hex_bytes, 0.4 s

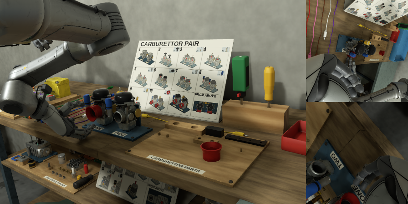R -250 314 916, 54 9 84, 25 93 -26, 64, tips 12 11 134, 26 91 135, 7 91 135, -11 44 71. L -415 45 1093, 28 -18 -94, -47 -88 3, 22, tips 15 -31 134, 25 -69 136, 6 -70 135, -11 -70 131. Base. Camera 1204, -2 30 95, 100 8 0

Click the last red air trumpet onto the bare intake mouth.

ACE8157166865BC6706208008008008008008008008008008008008008067FC803800800800C99800800800800800800800800800800800800800800800
